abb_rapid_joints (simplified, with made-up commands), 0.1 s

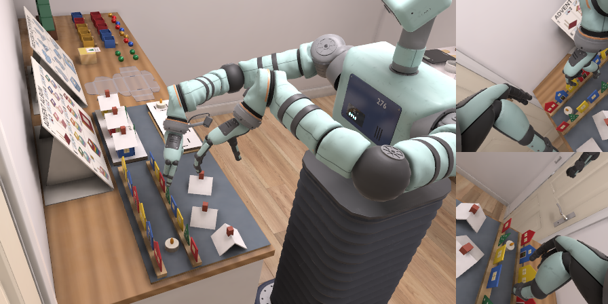R joints 57 43 -39 87 93 -80 5, 564 -134 155, 8 -5 -99, 52 85 0, 30, tips 13 10 105, 13 68 105, 5 36 62. L joints 97 36 -70 101 97 -108 119, 497 -3 283, 0 0 -100, -100 0 0, 81, tips 13 10 103, 18 -89 104, 3 -90 105. Torso joints 317. Base. Camera 813 634 849, -37 -70 -60, -91 41 8
T_ROB_R: MoveAbsJ [56.7,42.6,-39.2,87.0,93.2,-79.8,4.9], v10, fine, tool0;
T_ROB_R: g_MoveTo 29.7;
T_ROB_R: Set_thumb [13.2,9.9,104.7];
T_ROB_R: Set_index [13.0,68.4,105.2];
T_ROB_R: Set_middle [5.3,36.2,62.4];
T_ROB_L: MoveAbsJ [96.7,36.4,-70.4,100.5,97.0,-108.0,118.6], v10, fine, tool0;
T_ROB_L: g_MoveTo 80.6;
T_ROB_L: Set_thumb [12.7,10.3,103.3];
T_ROB_L: Set_index [17.8,-89.0,104.3];
T_ROB_L: Set_middle [3.4,-89.5,105.3];
Set_torso [317.2];
Set_base [0.0,0.0,0.0];

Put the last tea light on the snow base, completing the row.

T_ROB_R: MoveAbsJ [59.4,36.8,-40.0,79.5,96.0,-79.9,-6.7], v300, fine, tool0;
T_ROB_R: g_MoveTo 29.6;
T_ROB_R: Set_thumb [13.1,10.1,104.7];
T_ROB_R: Set_index [13.0,68.5,105.2];
T_ROB_R: Set_middle [5.4,36.2,62.2];
Set_base [0.1,0.0,0.0];
